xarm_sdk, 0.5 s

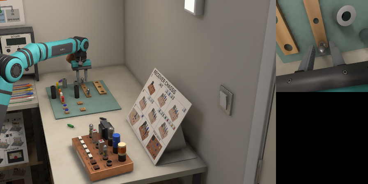R 834 -339 45, 0 0 -100, -42 91 0, 33. Base. Camera -1236 -869 948, 90 8 -42, 9 -100 0
arm.set_servo_cartesian([834.1, -338.6, 45.1, -179.9, 0.0, -155.5])
arm.set_gripper_position(259)
base.move(0.0, 0.0, 0.0)

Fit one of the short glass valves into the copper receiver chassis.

arm.set_servo_cartesian([834.4, -338.1, 50.6, -179.9, -0.1, -155.5])
arm.set_gripper_position(104)
